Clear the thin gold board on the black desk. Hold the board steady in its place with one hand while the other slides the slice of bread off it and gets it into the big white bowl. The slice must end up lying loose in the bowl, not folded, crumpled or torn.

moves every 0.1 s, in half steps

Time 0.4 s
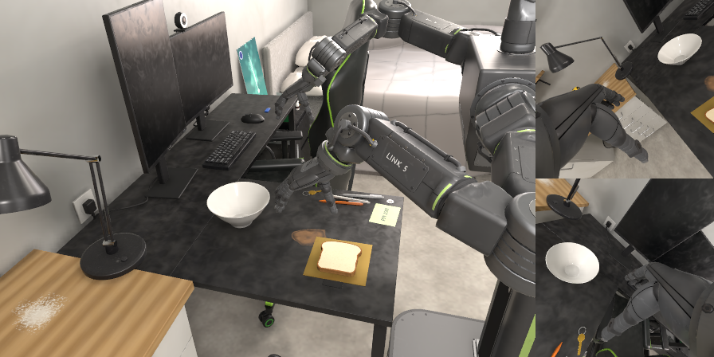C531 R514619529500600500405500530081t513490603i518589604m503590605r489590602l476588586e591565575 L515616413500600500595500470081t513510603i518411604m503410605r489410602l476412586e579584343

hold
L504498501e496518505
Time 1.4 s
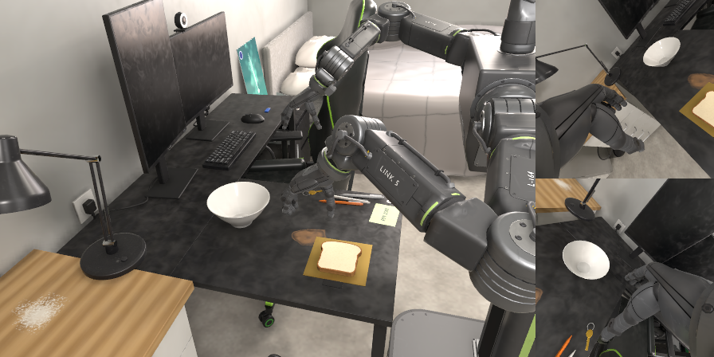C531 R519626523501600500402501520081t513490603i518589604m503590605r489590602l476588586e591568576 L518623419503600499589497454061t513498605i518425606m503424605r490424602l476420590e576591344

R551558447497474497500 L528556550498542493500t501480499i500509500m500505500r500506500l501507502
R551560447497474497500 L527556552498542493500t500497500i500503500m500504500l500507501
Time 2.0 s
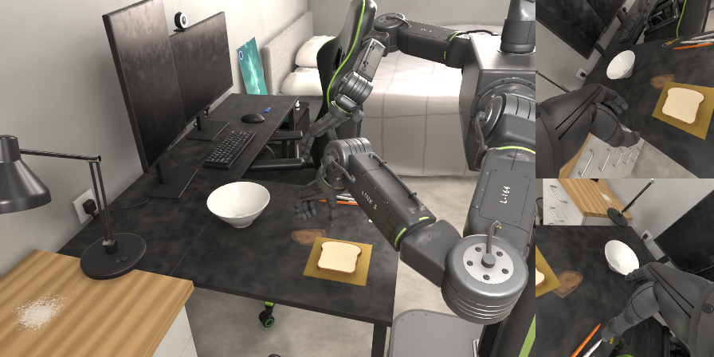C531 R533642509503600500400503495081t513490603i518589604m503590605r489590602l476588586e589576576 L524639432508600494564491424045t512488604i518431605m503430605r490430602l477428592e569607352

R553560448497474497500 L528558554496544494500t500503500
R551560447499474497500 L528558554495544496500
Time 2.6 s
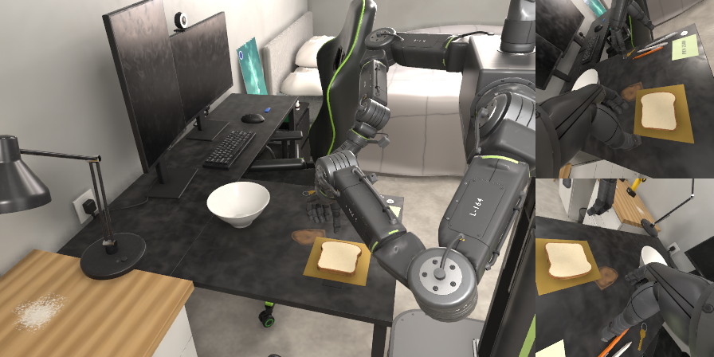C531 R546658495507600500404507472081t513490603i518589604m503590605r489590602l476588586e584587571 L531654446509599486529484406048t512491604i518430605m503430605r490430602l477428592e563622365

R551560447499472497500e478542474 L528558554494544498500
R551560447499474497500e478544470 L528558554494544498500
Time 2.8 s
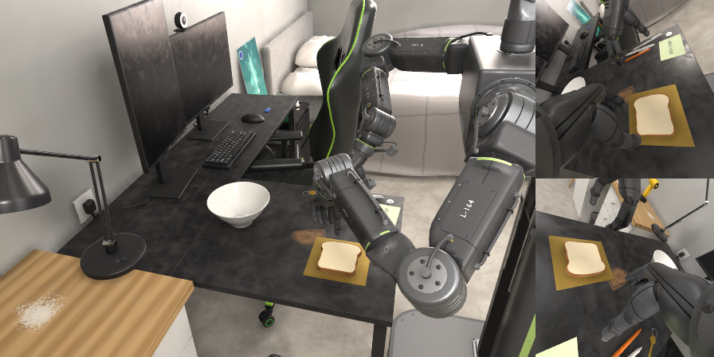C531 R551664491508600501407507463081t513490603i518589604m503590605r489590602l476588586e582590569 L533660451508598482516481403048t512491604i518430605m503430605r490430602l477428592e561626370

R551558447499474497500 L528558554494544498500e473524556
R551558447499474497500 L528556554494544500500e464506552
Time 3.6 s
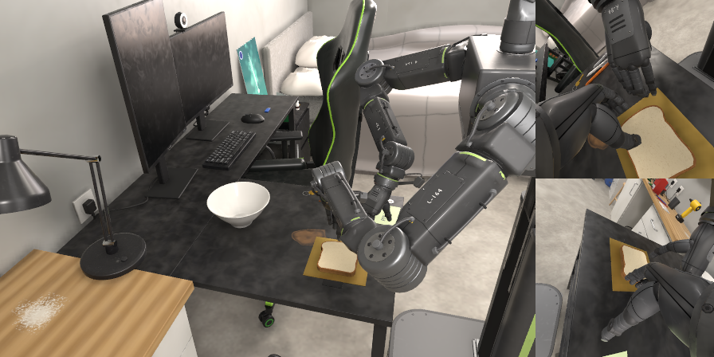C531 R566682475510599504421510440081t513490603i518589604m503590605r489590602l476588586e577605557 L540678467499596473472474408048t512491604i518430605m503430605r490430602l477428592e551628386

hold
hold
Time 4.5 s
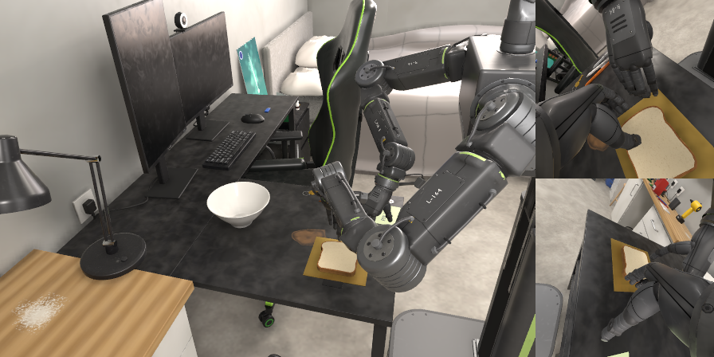C531 R566682475510599503421510439081t513490603i518589604m503590605r489590602l476588586e577606557 L541678467499596473472474408048t512491604i518430605m503430605r490430602l477428592e550628386

R504510500 L504512501e495494502
R506520500 L504524500e493490502
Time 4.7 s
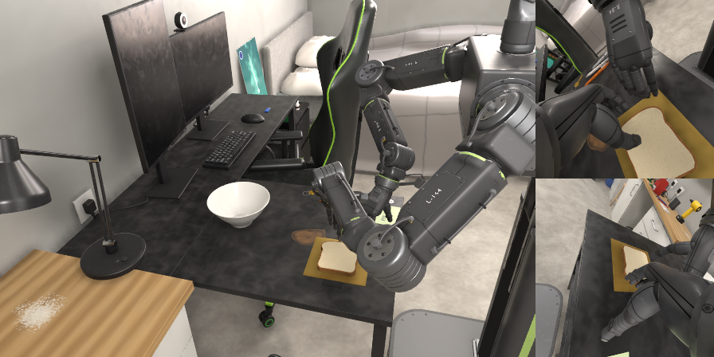C531 R566683475510599504421510439081t513490603i518589604m503590605r489590602l476588586e577606557 L541678467499596473472474408048t512491604i518430605m503430605r490430602l477428592e550628386

R506530500 L504534500e497496501
R504532500 L505538498e503504503
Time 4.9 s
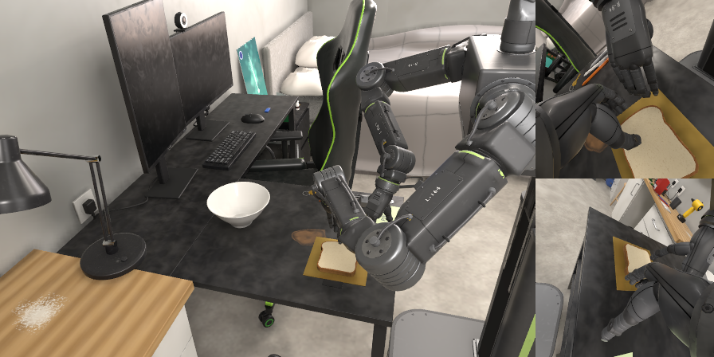C531 R567685475510599504421510439081t513490603i518589604m503590605r489590602l476588586e578608557 L541681467499596473472474408048t512491604i518430605m503430605r490430602l477428592e550627386

R505532498 L504536500
R505528498 L506532500
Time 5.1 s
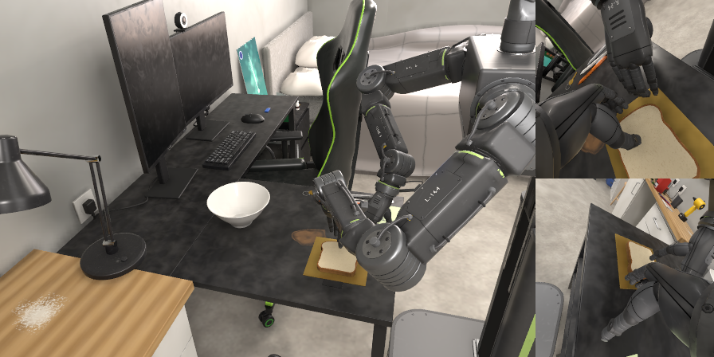C531 R567688475510599504421510439081t513490603i518589604m503590605r489590602l476588586e578610556 L541685467499596473472474408048t512491604i518430605m503430605r490430602l477428592e550628387

R504518500 L504522500
hold
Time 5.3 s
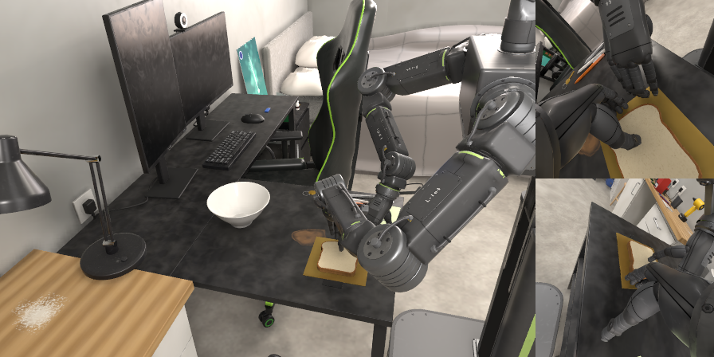C531 R567689475509600503421509439081t513490603i518589604m503589604r489590602l476588586e579611556 L542687467499596473472474408048t512491604i518430605m503430605r490430602l477428592e551628387

hold
hold
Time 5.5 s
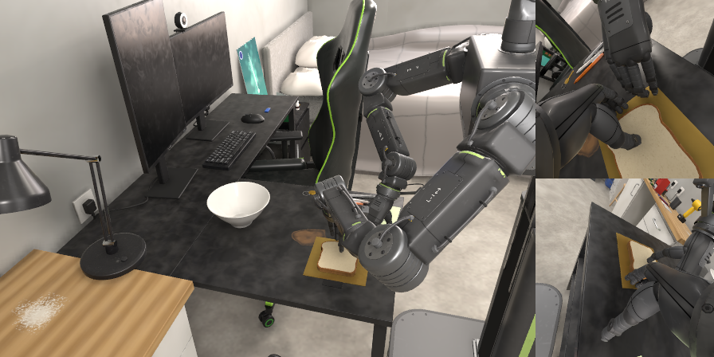C531 R567689475508600503421508439081t513490603i518589604m503590604r489590602l476588586e579611556 L542687467499596473472474408048t512491604i518430605m503430605r490430602l477428592e551629387

Rm501500502
L501498498
R504508501502500494500 L496498488
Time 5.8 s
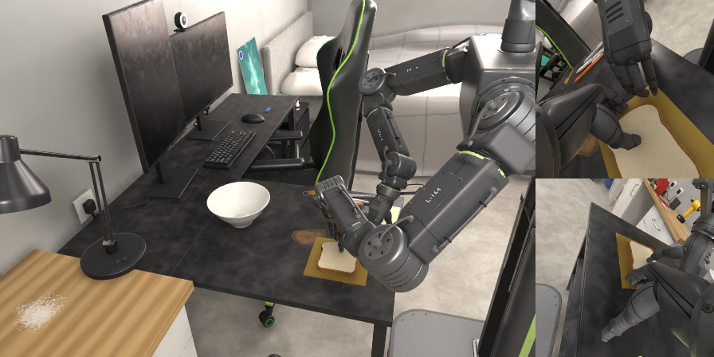C531 R567689475508600502421508439081t513490603i518589604m503589605r489590602l476588586e579611556 L542687467499596473472474408048t512491604i518430605m503430605r490430602l477428592e551629387

Rm501500502 L493498476
L485498455
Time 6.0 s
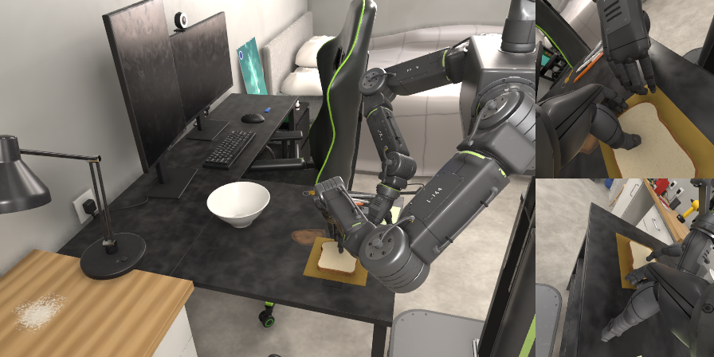C531 R567689475508600502421508439081t513490603i518589604m503590605r489590602l476588586e579611556 L541687465499596473472474408048t512491604i518430605m503430605r490430602l477428592e551628385

L479498438
Rm502500501 L472498418
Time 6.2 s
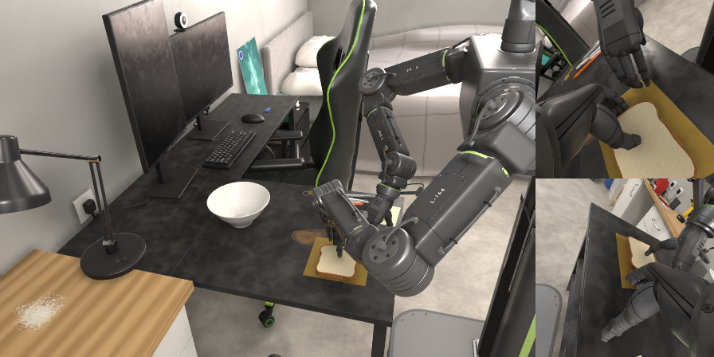C531 R567689475508600502421508439081t513490603i518589604m503590605r489590602l476588586e579611556 L539687460499596473472474408048t512491604i518430605m503430605r490430602l477428592e552626382

L469500404
L468500397
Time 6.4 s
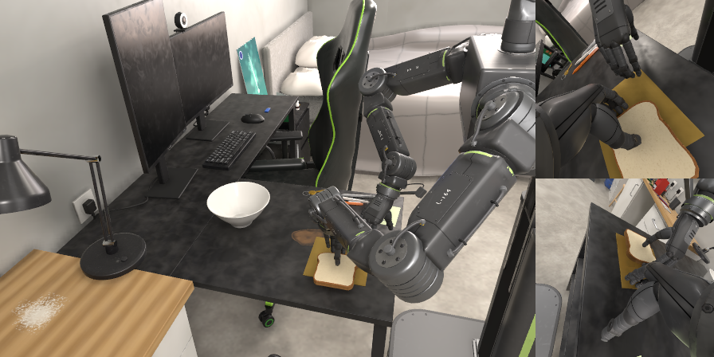C531 R567689475508600502421508439081t513490603i518589604m503590605r489590602l476588586e579611557 L537687452499596474472474408048t512491604i518430605m503430605r490430602l477428592e554623376

L467498399
L472500409
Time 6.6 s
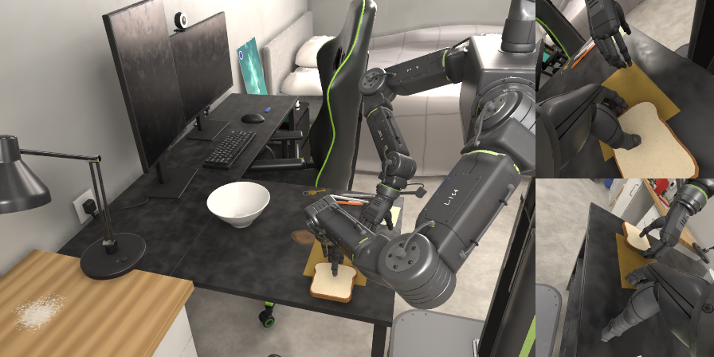C531 R567689475508600502421508440081t513490603i518589604m503590605r489590602l476588586e579611557 L534687443499596474472474408048t512491604i518430605m503430605r490430602l477428592e556620370

L475500423
L479502438
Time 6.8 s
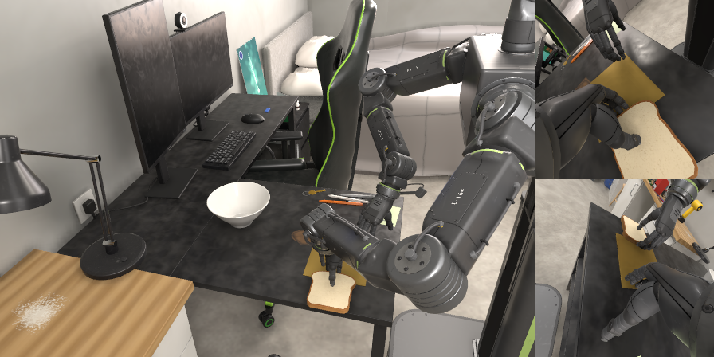C531 R567689475508600502421508440081t513490603i518589604m503590605r489590602l476588586e579611557 L532687436499596474472475407048t512491604i518430605m503430605r490430602l477428592e558617365

Rm502500502 L485500451
L491490468503500499500
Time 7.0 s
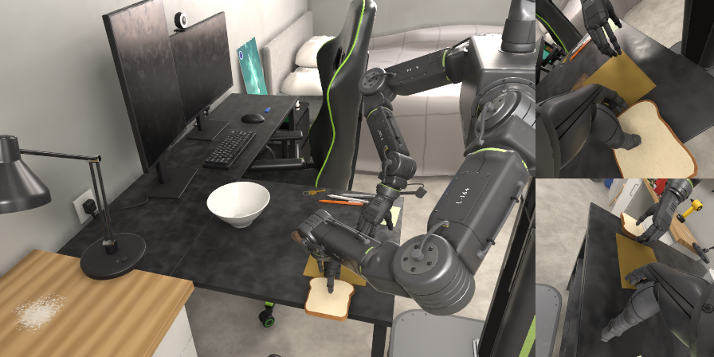C531 R567689475508600502421508440081t513490603i518589604m503590605r489590602l476588586e579611557 L530687431499596474472474408048t512491604i518430605m503430605r490430602l477428592e559615363

L495478485508500497500
Rm502501501 L496478490514498497500
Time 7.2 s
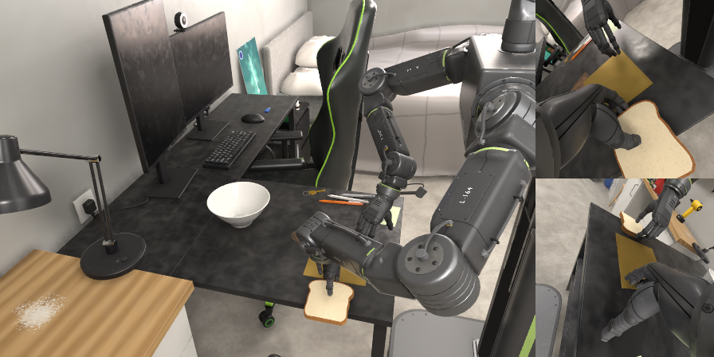C531 R567689475508600502421508440081t513490603i518589604m503589606r489590602l476588586e579611557 L530686429500597475472476407048t512491604i518430605m503430605r490430602l477428592e560614362

L494488487519496495500
L491496475526490493500
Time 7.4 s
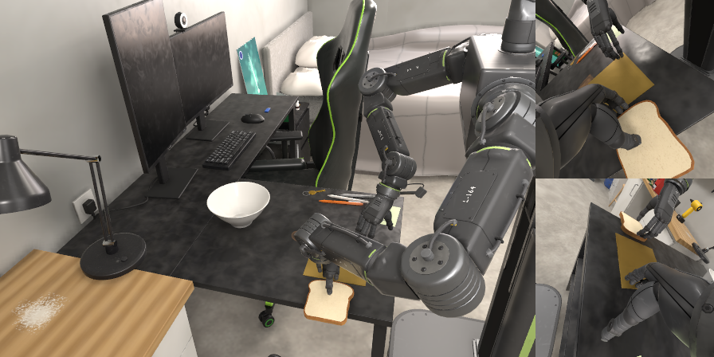C531 R567689475508600502421508440081t513490603i518589604m503589606r489590602l476588586e579611557 L529685428501598481472482406048t512491604i518430605m503430605r490430602l477428592e561612360

L487498467532486491500
L483500457535480492500
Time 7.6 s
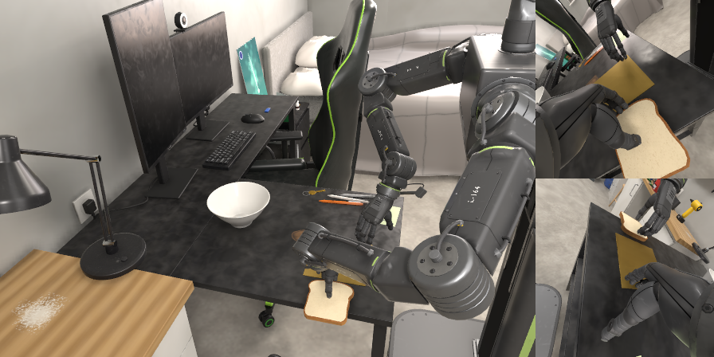C531 R567689475508600502421508440081t513490603i518589604m503590606r489590602l476588586e579611557 L528684426504599490476491403048t512491604i518431605m503430605r490430602l477428592e563611357

L482500452537478493500
L481502451538476496500
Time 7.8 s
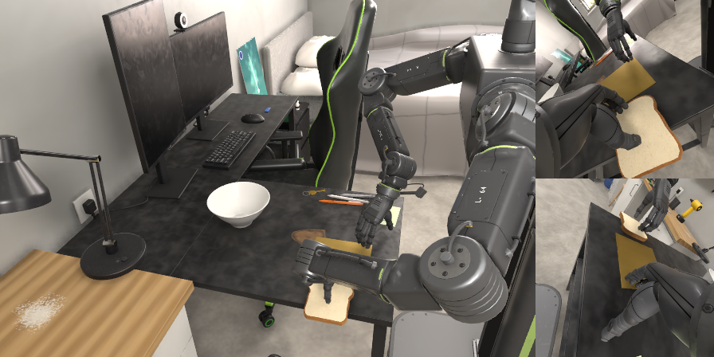C531 R567689475508600502421508440081t513490603i518589604m503589606r489590602l476588586e579611557 L527684422507600502482503402048t512491604i518431605m503430605r490430602l477428592e566610355

L482502454540476497500
L484502455539474498500
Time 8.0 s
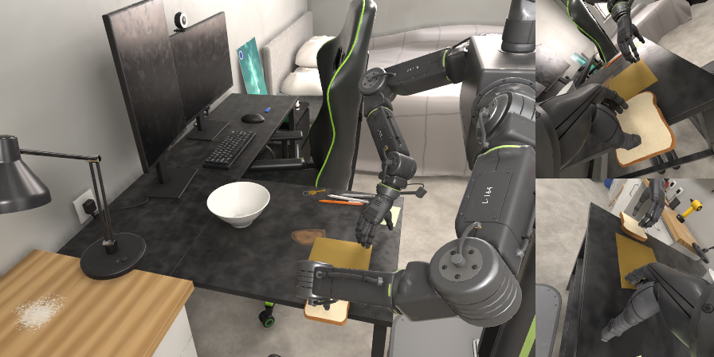C531 R567689475508600502421508440081t513490603i518589604m503589606r489590602l476588586e579611557 L525685418507599514489515402048t512491604i518431605m503430605r490430602l477428592e569609352

L485502457539474500500
L488502461538474502500
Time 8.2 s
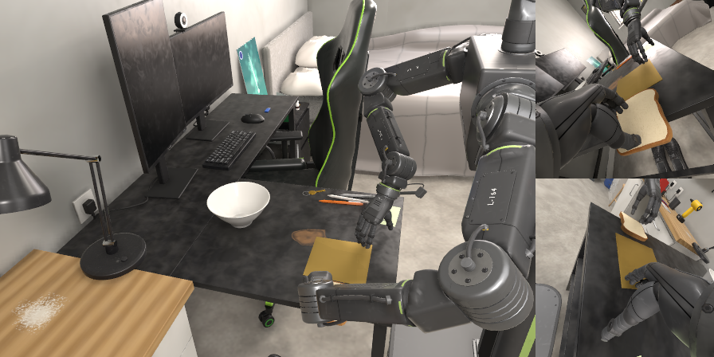C531 R567689475508600502421508440081t513490603i518589604m503589606r489590602l476588586e579611557 L524685415505596527497527404048t512491604i518431605m503430605r490430602l477428592e572609351

L490504466537474504500
Rm501501500 L493506474537474504500
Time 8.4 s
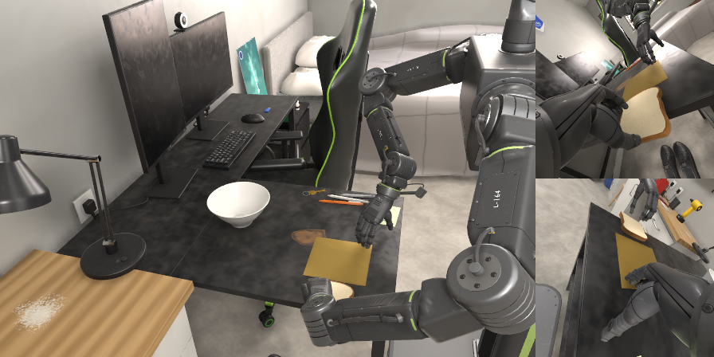C531 R567689475508600502421508440081t513490603i518589604m503589606r489590602l476588586e579611557 L523685412502593538504538408048t512491604i518431605m503430605r490430602l477428592e575610350

L497512480536472506500e540542501
L498520482536472508500e550560509
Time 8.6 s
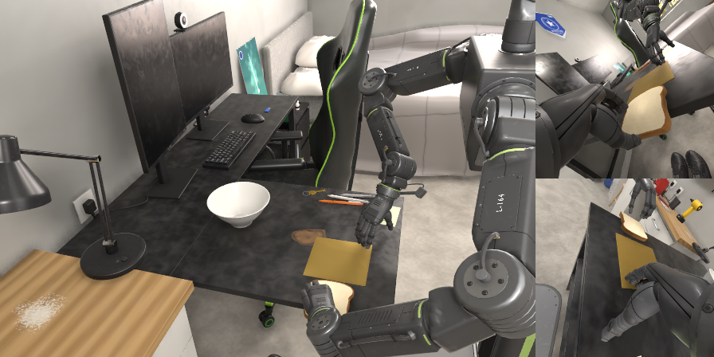C531 R567689475508600502421508440081t513490603i518589604m503590605r489590602l476588586e579611557 L522685410497588548511548413048t512491604i518431605m503430605r490430602l477428592e578613350

R504510501 L500526483533470509500e560574517
Rm502502501 L503530486533472509500e562580529
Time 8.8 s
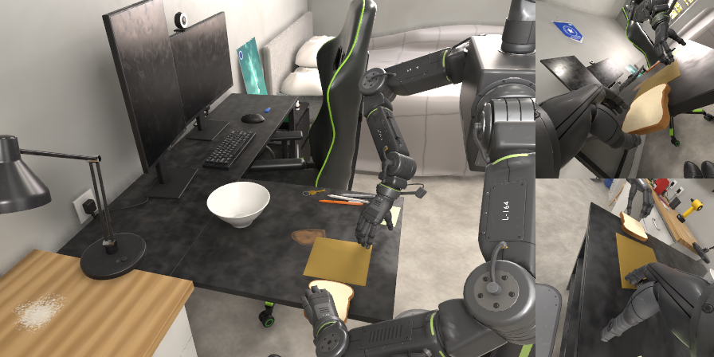C531 R567689475508600502421508440081t513490603i518589604m503590605r489590602l476588586e579611557 L521687409490582556517557420048t512491604i518431605m503430605r490430602l477428592e583619351

L504530489534472511500e558582538
L505528493534474511500e552580547
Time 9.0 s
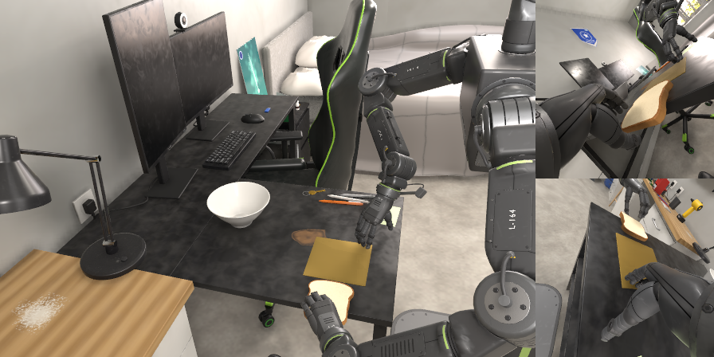C531 R567689475508600502421508440081t513490603i518589604m503590605r489590602l476588586e579611557 L521690408482575563521566428048t512491604i518431605m503430605r490430602l477428592e588626354

L506522500535476514500e547578555
Rm502501502 L510516513537478515500e543576565
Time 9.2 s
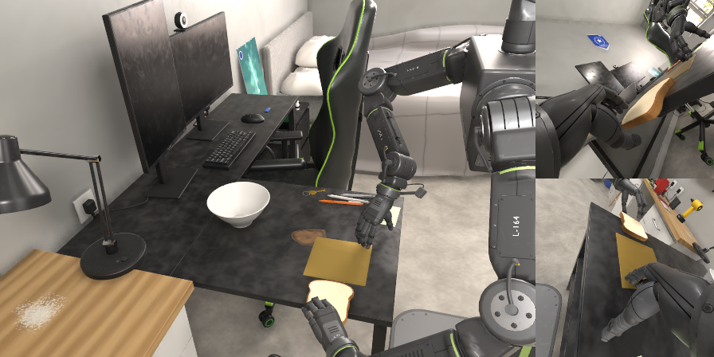C531 R567689475508600502421508440081t513490603i518589604m503590605r489590602l476588586e579611557 L521691407474567569523574437048t512491604i518431605m503430605r490430602l477428592e592633359

L514514525539482516500e537574575
L515512532537484515500e531570579
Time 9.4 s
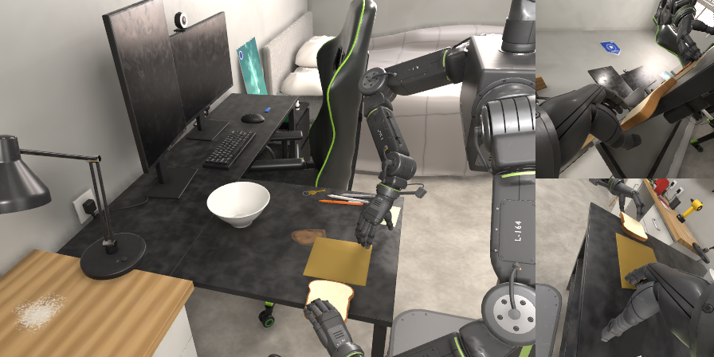C531 R567689475508600502421508440081t513490603i518589604m503590605r489590602l476588586e579611557 L522692409466557575523582448048t512491604i518431605m503430605r490430602l477428592e595640365

L515510534533486515500e522558575
L511506526523490511500
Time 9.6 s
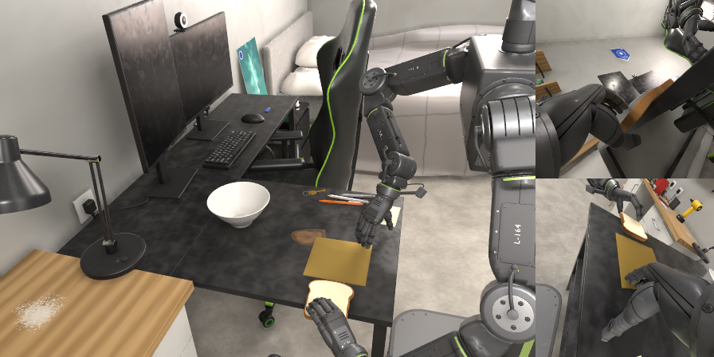C531 R567689475508600502421508440081t513490603i518589604m503590605r489590602l476588586e579611557 L523693412461547579521588458048t512491604i518431605m503430605r490430602l477428592e597645372

hold
hold
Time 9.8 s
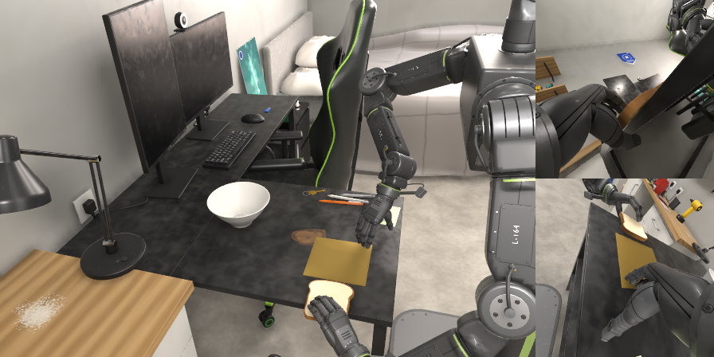C531 R567689475508600502421508440081t513490603i518589604m503590605r489590602l476588586e579611557 L524693414457542580519591463048t512491604i518431605m503430605r490430602l477428592e598647375

hold
Rm502502501 L503496499t500497500i500503500m500503500r500503500l500503500
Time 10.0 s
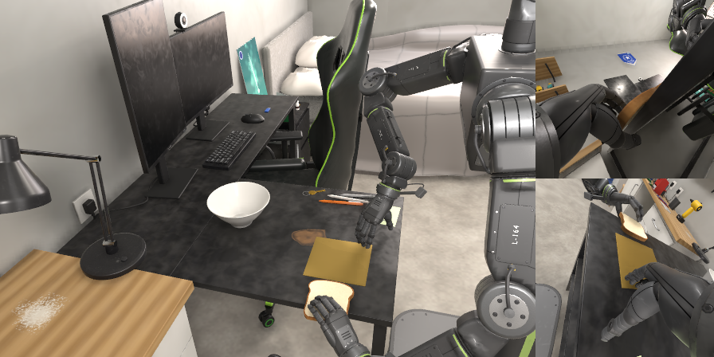C531 R567689475508600502421508440081t513490603i518589604m503590605r489590602l476588586e579611557 L524693414457542580519591463048t512491604i518431605m503430605r490430602l477428592e598647376

L504494500t500491500i500508500m500509500r500508500l500509500
L505494498t500488500i500512500m500512500r500512500l500512500
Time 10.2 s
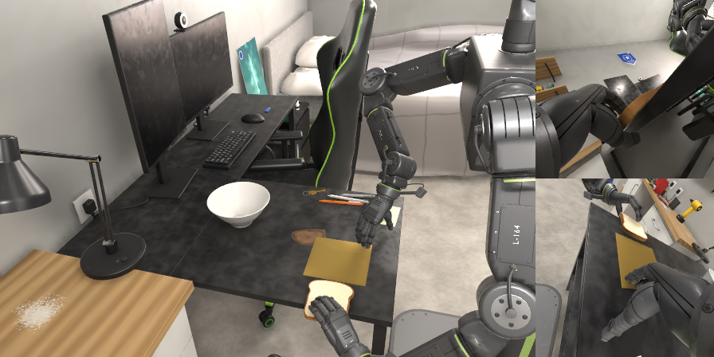C531 R567689475508600502421508440081t513490603i518589604m504590605r489590602l476588586e579611557 L524693414457542580519591463038t512486605i518435606m503436605r490435602l477434592e598647375

L504494500t500489500i500512500m500512500r500512500l500512500e510502502
Lt500489500i500512500m500512500r500512500l500512500e509506506
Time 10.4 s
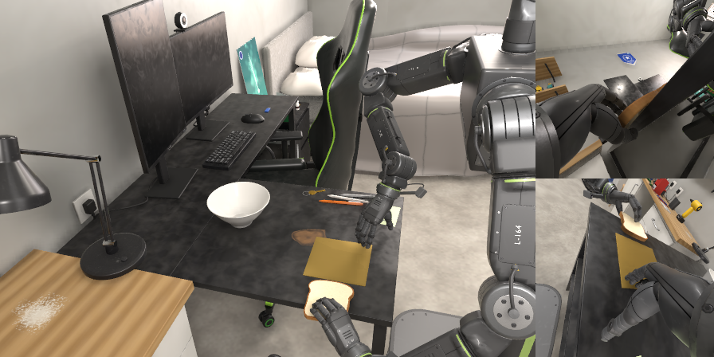C531 R567689475508600502421508440081t513490603i518589604m503590605r489590602l476588586e579611557 L524692414458542580519591463024t512479605i518443606m503443606r490443602l477441592e599647375

L502496501t500491500i500506500m500505500r500505500l500505500
Rm502502500 Lt500496500i500505500m500505500r500505500l500505500
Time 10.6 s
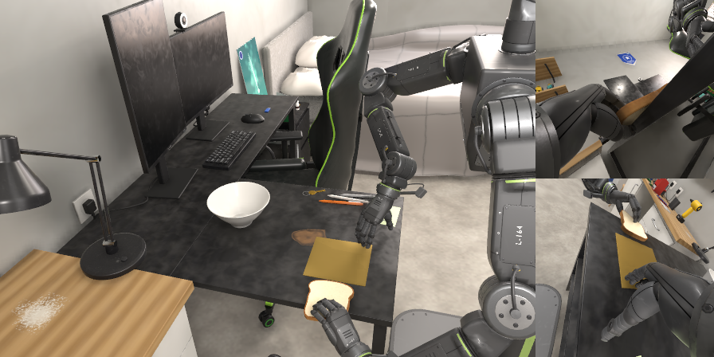C531 R567689475508600502421508440081t513490603i518589604m504590605r489590602l476588586e579611557 L524692414458542580519591463014t512474605i518447606m503447606r490447602l477446592e600648376

Lt500498500m500501500r500503500
L501498498i500503499m500502499r500508500l500508500
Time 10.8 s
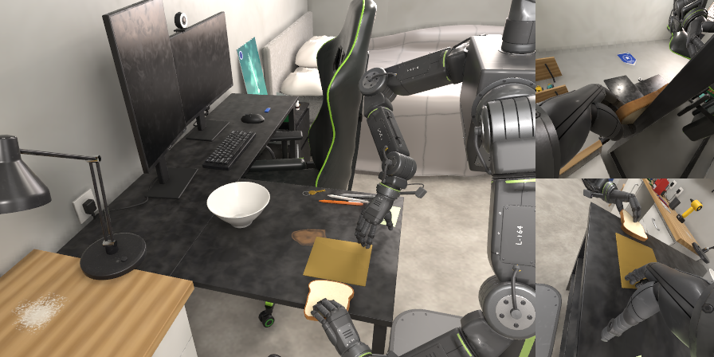C531 R567689475508600502421508440081t513490603i518589604m504590605r489590602l476588586e579611557 L524692414458542580519591463013t512474605i518448606m503448606r490449602l477448592e600648376

Rm501502501 L500496500t500499499i500503499m500502499r500508500l500507500
L500484500t500498499i500503499
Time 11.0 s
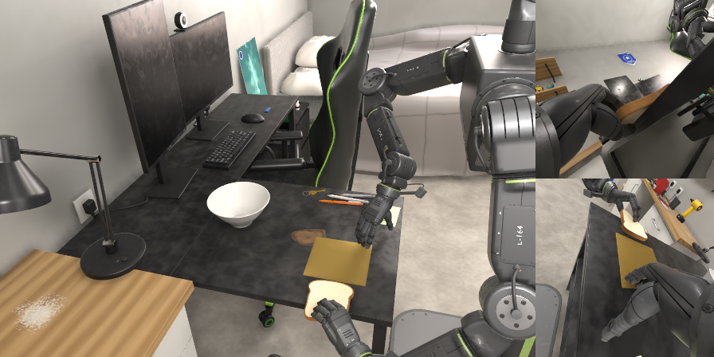C531 R567689475508600502421508440081t513490603i518589604m504590605r489590602l476588586e579611557 L524691413458542580519591463011t512473604i518450605m503450605r489454603l477453592e600648375

L502472501m500502500
L503450503496498499500e542488480
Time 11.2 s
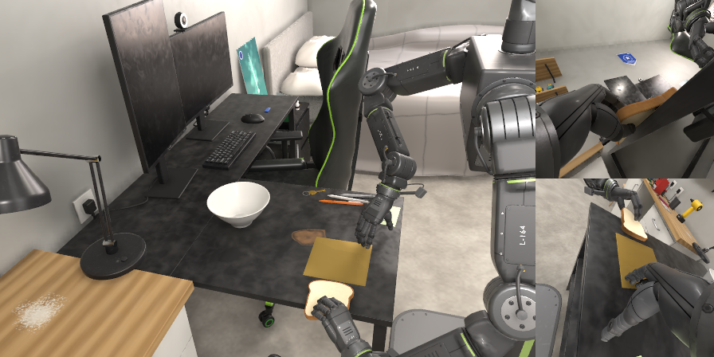C531 R567689475508600502421508440081t513490603i518589604m503590605r489590602l476588586e579611557 L524689414457542580520591462010t512473604i518451605m503451605r489456603l477454592e602647374

L504430510495496496500e561488483
L507412516493492495500e574490488
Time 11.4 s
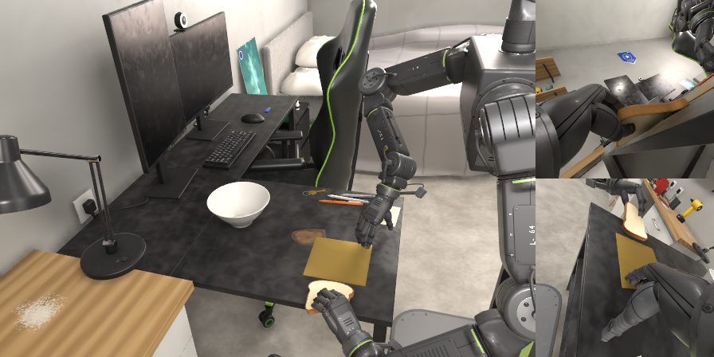C531 R567689475508600502421508440081t513490603i518589604m503590605r489590602l476588586e579611557 L524682415457545579522589461009t512472604i518451605m503451605r489456603l477454592e606646373

Rm501502501 L509408516491492494500e573492495
L506432511493494497500
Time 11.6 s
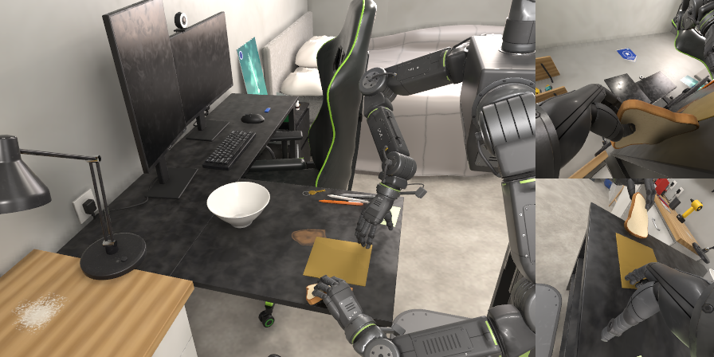C531 R567689475508600502421508440081t513490603i518589604m503590605r489590602l476588586e579611557 L525674416456548576524588459009t512472604i518451605m503451605r489456603l477454592e613645372

hold
hold
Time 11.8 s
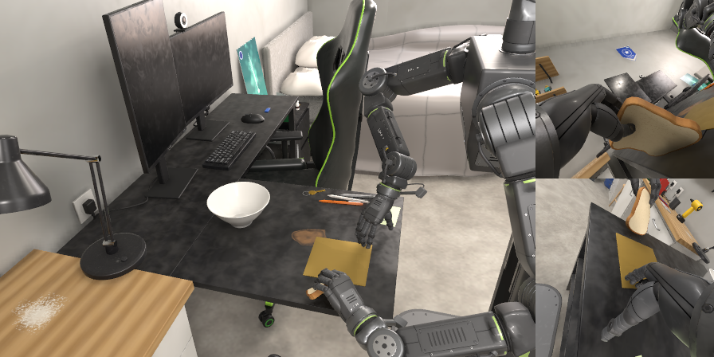C531 R567689475508600502421508440081t513490603i518589604m503590605r489590602l476588586e579611557 L525672416456549575525587458009t512473604i518451605m503451605r489456603l477454592e616645372

Rm502501501
hold
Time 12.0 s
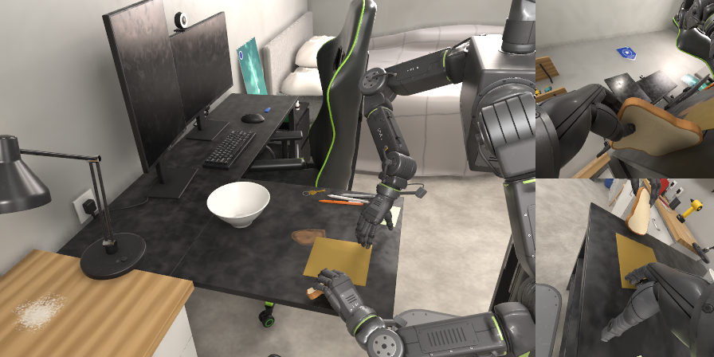C531 R567689475508600502421508440081t513490603i518589604m503590605r489590602l476588586e579611557 L525672416456549575525587458009t512473604i518451605m503451605r489456603l477454592e616645372

Rm502501501 L498496506
L480478535499498504500
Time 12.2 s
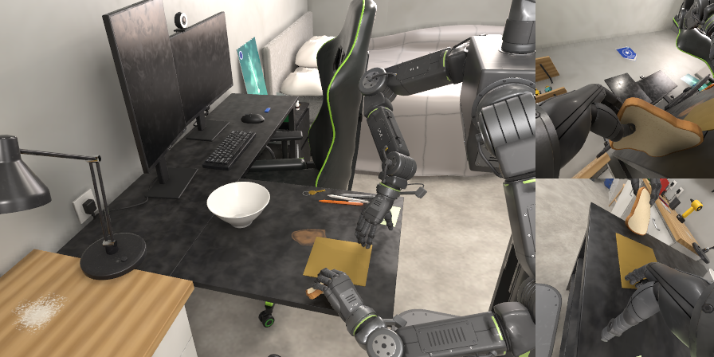C531 R567689475508600502421508440081t513490603i518589604m503590605r489590602l476588586e579611557 L525672417455549575525587458009t512473604i518451605m503451605r489456603l477454592e616645372

L460458568498496506500
L447440591495494507500
